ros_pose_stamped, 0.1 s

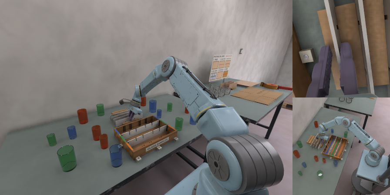R 688 -39 39, 0 46 -89, 100 0 0, 13. Base. Camera -4 315 476, 76 -54 -35, -58 -82 1
pose: {position: {x: 0.6877, y: -0.0388, z: 0.0394}, orientation: {x: -0.686, y: -0.688, z: -0.169, w: 0.166}}
gripper: {position: 0.0130}
base: {forward: 0.0000, left: 0.0000, turn_left: 0.000}

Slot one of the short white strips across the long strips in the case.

pose: {position: {x: 0.6877, y: -0.0389, z: 0.0401}, orientation: {x: -0.686, y: -0.688, z: -0.169, w: 0.166}}
gripper: {position: 0.0000}
